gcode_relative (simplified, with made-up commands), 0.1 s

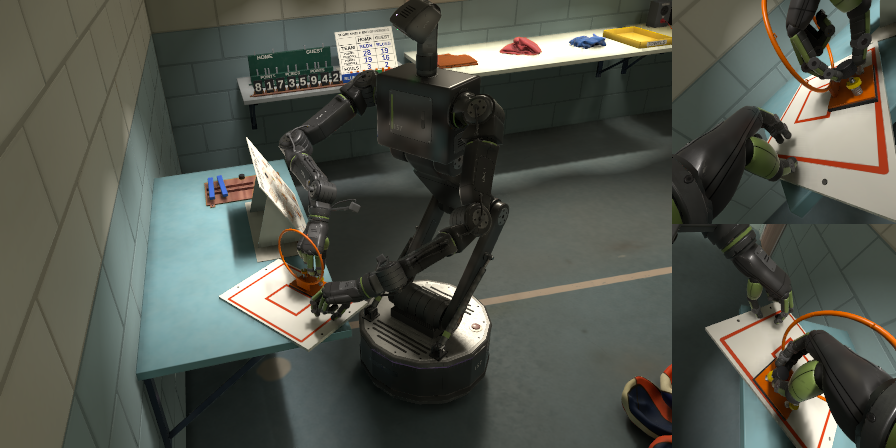R 540 22 781, 0 0 -100, 91 42 0, 16, tips 15 30 124, 24 61 125, 6 62 125, -10 43 56, -22 41 51. L 630 137 739, 26 -32 -91, -57 71 -41, 29, tips 15 -25 124, 24 -69 125, 6 -70 125, -10 -40 66, -22 -39 59. Base. Camera 1428 1037 1724, -59 -62 -51, -70 71 -6

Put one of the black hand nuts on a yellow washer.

T1 G91 G1 X-0.6 Y0.4 Z-2.5 A0.0 B0.0 C0.0 S0.9
T2 G91 G1 X0.0 Y0.0 Z0.0 A0.0 B0.0 C0.0 S42.2
